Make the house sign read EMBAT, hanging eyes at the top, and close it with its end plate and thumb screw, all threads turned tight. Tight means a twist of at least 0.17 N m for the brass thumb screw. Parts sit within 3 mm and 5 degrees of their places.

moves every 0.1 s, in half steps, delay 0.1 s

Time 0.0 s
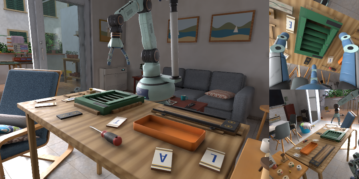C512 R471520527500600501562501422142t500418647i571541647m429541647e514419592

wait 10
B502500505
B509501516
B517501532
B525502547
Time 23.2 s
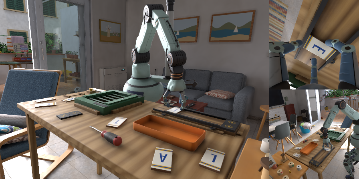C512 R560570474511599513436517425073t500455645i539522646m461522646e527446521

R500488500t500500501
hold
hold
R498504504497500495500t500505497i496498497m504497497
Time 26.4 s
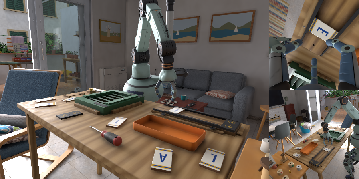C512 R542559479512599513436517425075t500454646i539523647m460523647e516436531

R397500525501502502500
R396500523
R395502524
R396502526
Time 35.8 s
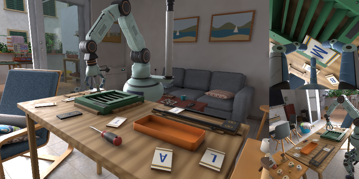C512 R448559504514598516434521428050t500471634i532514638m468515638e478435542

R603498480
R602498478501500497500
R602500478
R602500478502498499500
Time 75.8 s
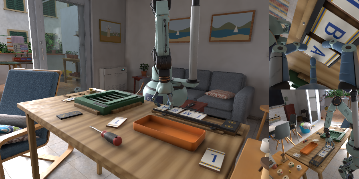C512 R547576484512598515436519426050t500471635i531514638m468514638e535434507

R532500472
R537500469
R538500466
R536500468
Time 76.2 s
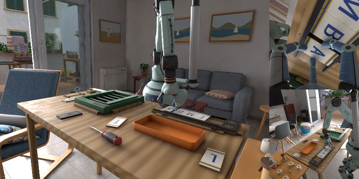C512 R554576478512598515436519426049t500471635i531514638m467514638e539435505

R532500472m510498497
R518500484t500499501i494500499m507499499
Rt500493505i500503502m502502501
Rt500490507i503505504m498504503
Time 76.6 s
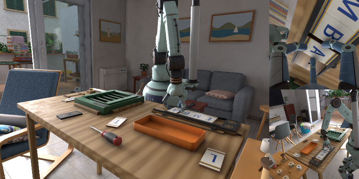C512 R560576473512598515436519426050t500471635i531514638m467514639e543436503

R500500500i504506504m498505503
Ri505507503m498506502
Rt500497501i506508503m499505502
Rt500499500i506509503
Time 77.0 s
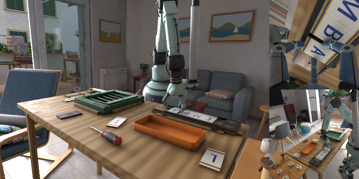C512 R560576473513598515436519426060t500461642i531515640m465520642e542436503

Ri507509503
R499504498501500502500i508510503m501501500
Ri509510503
R499502498i509511503m501499499
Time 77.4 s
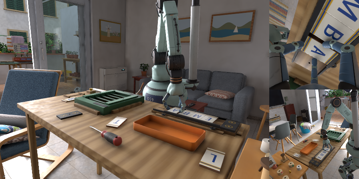C512 R560576473512598514436519426061t500461642i531517641m465522643e543436503

R499500498i510511503m501498499
R501500497i510511502
R501498497
R500490500i510508501
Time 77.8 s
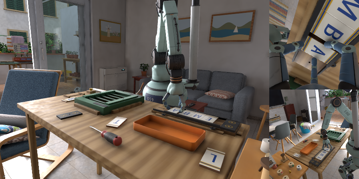C512 R559575473512598514436519426063t500461642i534522642m466520642e542436504

R500480500t500494505i514508505m495502505
R500464500i512506505
R500452500i500497503
R501466502i493493500
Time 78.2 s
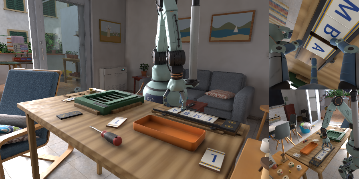C512 R559569473512598515436519426082t500455646i548531647m461522646e542433507

Ri492492499
R500500500
Ri498498500
R497498499
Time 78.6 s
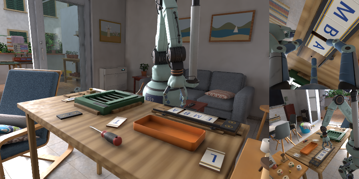C512 R560566473512598515436519426075t500455647i540523646m461522647e542431510

R491480496
R477464491500498500500
R448466478500494500500
R421478465500488500500
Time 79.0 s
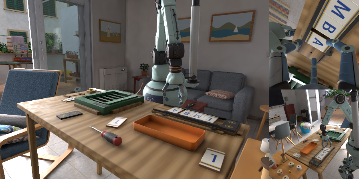C512 R556561472512598515437519425075t500455647i539523646m461522647e541429513

R408490459500486500500
R407498457498486501500
R405500458498484501500
R403500460498484501500
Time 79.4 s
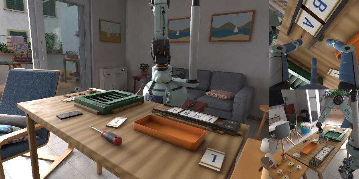C512 R536559463511598515445519419075t500455647i539523646m461522647e534431511

R404500457498486501500
R404500457499486503500
R405500458499484503500
R405500458498484501500
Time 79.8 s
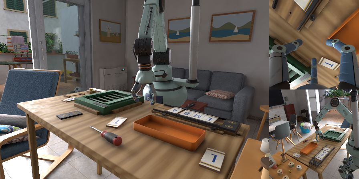C512 R514559453509598516454519413075t500455647i539523646m461522647e526437506

R405502458498486501500
R406506460498486501500
R414524462499488503500
R427542468499490503500
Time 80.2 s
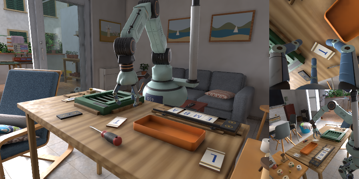C512 R494560444507598517464518408075t500455647i539523646m461522647e518445500

R451550479
R476546489
R492528495
hold
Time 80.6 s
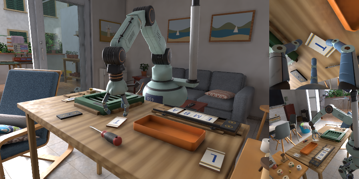C512 R485570440506598517467518407075t500455647i539523647m461522647e511456494

hold
hold
R503518501
R504536502
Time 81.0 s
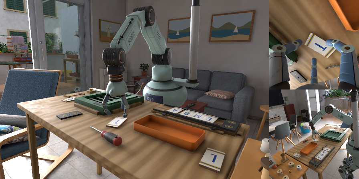C512 R485570440506598517467517407075t500455647i539523647m461522647e511457494

R503542501
R502534499t500505495i496497496m505498495
R500522500
R500510500t500505495i495497494m505497494
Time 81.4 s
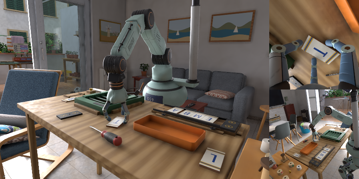C512 R485579440506598517467518407069t500458644i537521645m464521644e510461491

R500508500t500505494i496498494m504498494
R500510500t500506494i496498494m504498494
R500510500i496498494m499500500
R500510500i500500501m499501502
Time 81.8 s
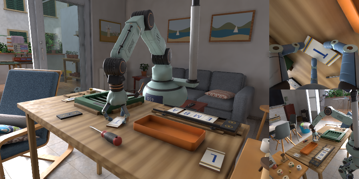C512 R485580440506598517467518407057t500465637i532518638m468518637e510462491

R501510502t500501499i500501502
R501510502t500501498
R501512502t500502497
Rt500503498
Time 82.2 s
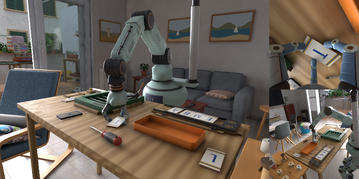C512 R485581440505599516467517407057t500467634i534518638m467518638e510462490

hold
Rt500501499
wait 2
Rt500499502i497500500m502500500
R501510502t500498504i494498499m506498499
R501502502t500501502i490496497m509496497
R501492502t500504500i489495497m511495497
R501482502t500503500i491496498m509496498
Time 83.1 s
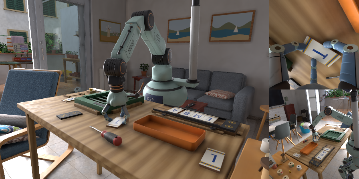C512 R485581440505599516467517407053t500468635i532516638m468517638e510462491

R501476502t500500501i493499498m507499498
R500464500t500499500i492499498m508499498
R499454498t500500499i491498497m509498497
R500454500t500502499i490498497m510498497
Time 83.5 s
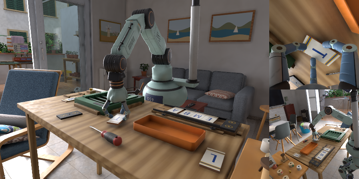C512 R485576440506598516467517407051t500470635i532515638m468515638e511459492

R500460500
R500476500
hold
hold
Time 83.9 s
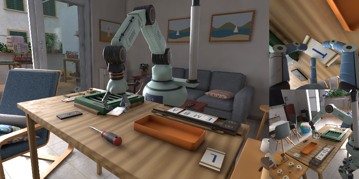C512 R485567440506598516467517407050t500472634i532515638m468515638e512455495

R500500500
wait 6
R508480505
R519462514500502500500
R541458531500506500500
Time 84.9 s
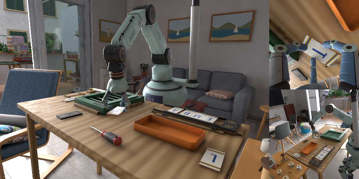C512 R486566440506598517467518407050t500472634i532515638m468515638e512454495

R562466546502510499500
R572480554503514498500
R578494559503514498500
R580500558503514498500
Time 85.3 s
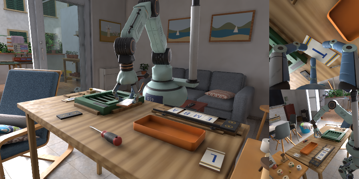C512 R498559450507598517461518410050t500472634i532515638m468515638e519443503

R580500558505516497500
R580500558505516497500
R580500558503514498500
R580500558503514498500
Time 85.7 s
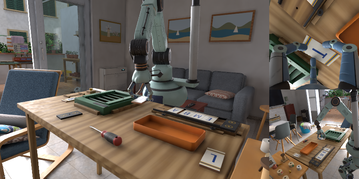C512 R515559463510598518451521416050t500472634i532515638m468515638e526434510

R580500558505514497500
R581500560504514495500
R577506558502514496500
R567530550503512498500
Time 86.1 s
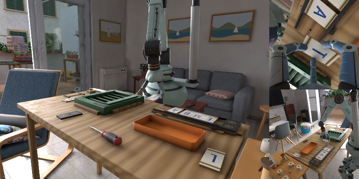C512 R533559476514597519443524422050t500472634i532515638m468515638e532428517

R555552541503508498500
R535554525501504497500
R516542511
R506524506
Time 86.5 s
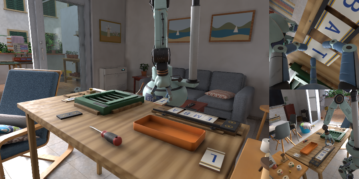C512 R545568485516597520438525426050t500472634i532515638m468515638e535430513

hold
hold
hold
hold
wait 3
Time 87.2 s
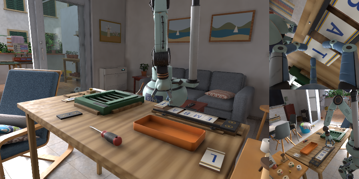C512 R546571486516597520438526426050t500472634i532515638m468515638e534431511

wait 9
R500506500
R500512500501500502500
R499512498
R499510498
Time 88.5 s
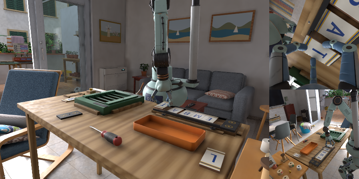C512 R546573486516597520438526426050t500472634i532515638m468515638e534432510

R499508498
R498504497498500501500
R498506497495500503500
R500508500493500507500
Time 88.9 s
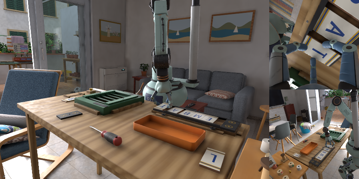C512 R545574485515597519438525426050t500472634i532515638m468515638e534433508

R503510501493500507500
R504508500493500504500
R510506494
R516502488
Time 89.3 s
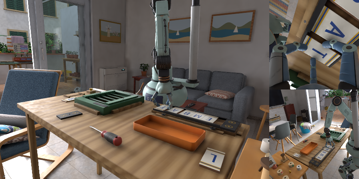C512 R546576485511598514437518425050t500472634i532515638m468515638e535433508

R523502481
R529502475
R532502472
R531500473m510498497
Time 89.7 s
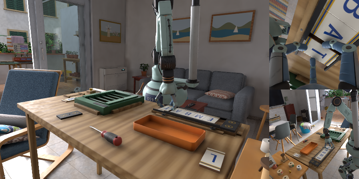C512 R551577481511598514437518425049t500472634i531514637m467514638e538434506

R518500484t500499501i494500499m508499499
R507500493t500493505i499503502m502502502
R502498499t500490507i503505504m499504504
R500496500i505506504m498505503
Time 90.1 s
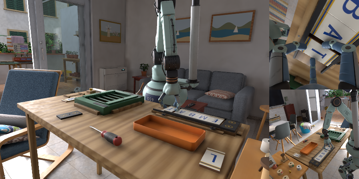C512 R555576478511598514437518425054t500466639i530515639m466515640e540435505

R500496500i506506504m499505503
R499494498t500497501i506506503m500505502
R499488498t500499500i506506503m501502501
R500480500t500497503i509507506m497502504
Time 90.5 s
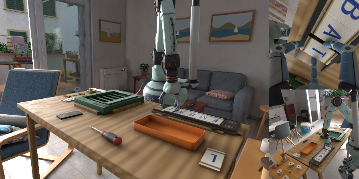C512 R555574478511598514437518425064t500461642i535521643m465521643e540434506

R501464502t500495504i508504505m496502504
R501452502t500494504i503500503
R499466503i499498500
hold
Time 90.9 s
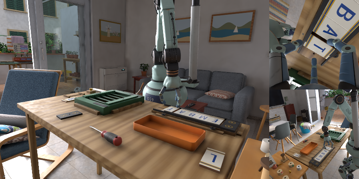C512 R555567478511598514437518425076t500455646i541524647m461523646e540430512

R499500498
hold
R500496500
R490480499
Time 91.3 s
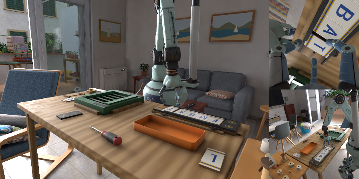C512 R555566478511598514437518425075t500454646i540523647m461523647e540429513

R475464497
R442466492500502500500
R414476488
R400488485500502500500
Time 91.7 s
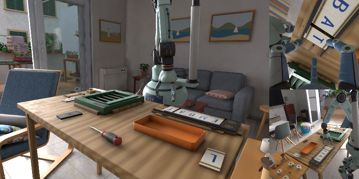C512 R543559476512598514436518425075t500454646i540523646m461523647e536426519

R395496484501502502500
R393500485501502502500
R393500485
R394502487499502503500
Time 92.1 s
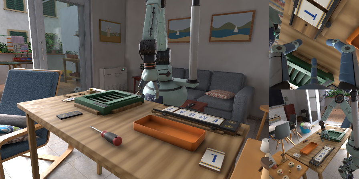C512 R520558472513598514435519426075t500454646i540523646m461523647e527429517

R396502485499502503500
R395500484
R395500484501502502500
R394502487501504502500
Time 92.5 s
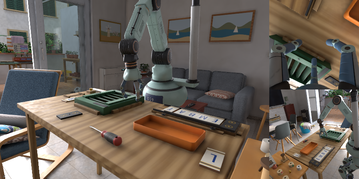C512 R499558469512598514434519427075t500454646i540523646m461523647e520433515

R393500485
R395500484498502501500
R396500485
R396500485499502503500
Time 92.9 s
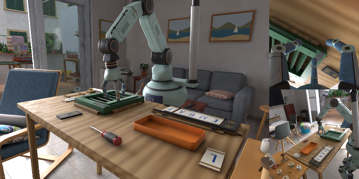C512 R476559466513598513433519429075t500454646i540523646m461523647e510440512

R393500485499502503500
R393502485
R396502485498502501500
R396500485
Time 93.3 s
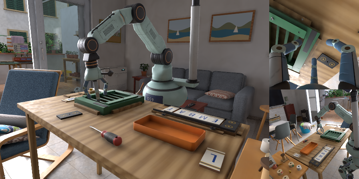C512 R452559462513598513432518429075t500454646i540523646m461523647e498450509

R396504485499502503500
R403524486
R417542489500502500500
R445550492
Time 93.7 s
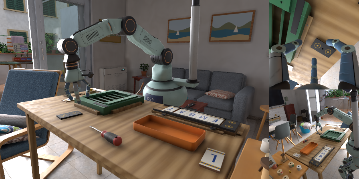C512 R431562459513598513431518430075t500454646i540523646m461523647e486467506

R473546496
R491526496
R498508497499500503500
hold
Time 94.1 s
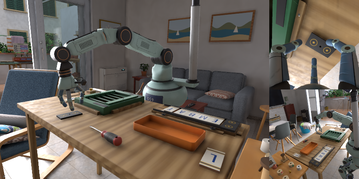C512 R425570458513598513430518431075t500454646i540523646m461523647e480481504

R500500500
hold
hold
R503520501
R503538501
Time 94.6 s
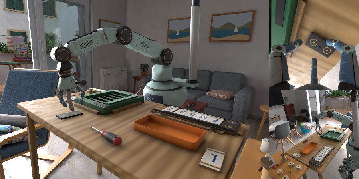C512 R425570458512598513430518431075t500454646i540523646m461523647e481480504

R500542500
R500534500t500505497i496497497m504497496
R500522500
R500512500t500506495i495497494m505497494
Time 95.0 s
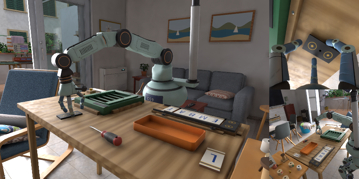C512 R426579459513598513430518431069t500457645i537522645m463521645e480485503

R500508500t500505494i496498494m504498494
R500508500t500504494i497499496m504498494
R500510500t500504495i501501502m499501501
R500510500
